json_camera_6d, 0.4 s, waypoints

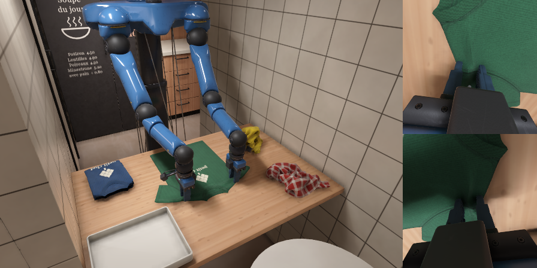R -71 274 1118, -1 85 52, 47 46 -75, 24. L 159 212 1224, -1 85 52, -48 -46 75, 28. Base. Camera 829, 1 -86 -52
{"right": {"position": [-0.071, 0.274, 1.118], "rotation": [0.882, -0.240, 0.405, 0.471, 0.464, -0.750], "gripper": 0.024}, "left": {"position": [0.159, 0.212, 1.224], "rotation": [-0.879, 0.236, -0.414, -0.477, -0.462, 0.748], "gripper": 0.028}, "base": [0.000, 0.000, 0.000]}

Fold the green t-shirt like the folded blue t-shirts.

{"right": {"position": [-0.071, 0.277, 1.120], "rotation": [0.882, -0.239, 0.406, 0.471, 0.464, -0.751], "gripper": 0.020}, "left": {"position": [0.159, 0.215, 1.225], "rotation": [-0.879, 0.236, -0.414, -0.477, -0.462, 0.748], "gripper": 0.023}, "base": [0.000, 0.000, 0.000]}
